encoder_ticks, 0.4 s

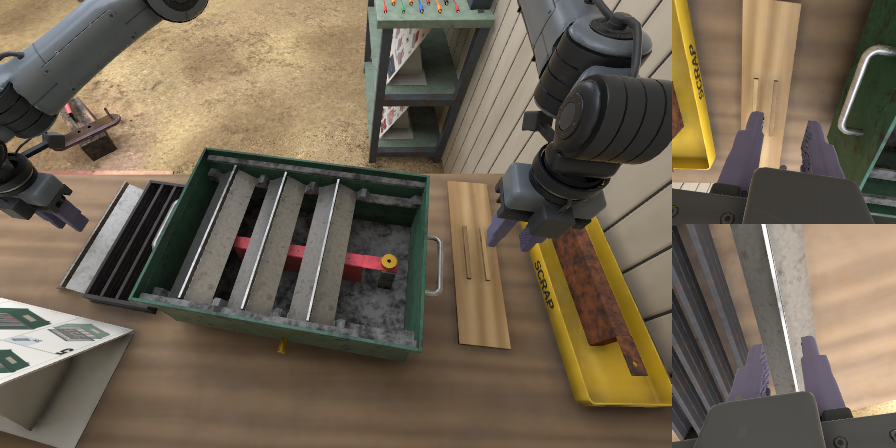R joints -4 -1 49 80 -12 -77 -32, 270 -519 96, 0 0 -100, -8 -100 0, 30. L joints -21 0 0 117 -3 -95 -2, 309 241 223, 1 0 -100, -9 -100 0, 34. Torso joints 763. Base. Camera 558 24 640, -51 -6 -86, -9 100 -1
2002,2041,2608,2960,1909,1174,1679,30,1805,2045,2048,3375,2009,967,2027,34,763,0,0,2048

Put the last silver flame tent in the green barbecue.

1997,2044,2607,2935,1910,1202,1677,30,1806,2045,2048,3375,2009,967,2027,34,763,0,0,2048
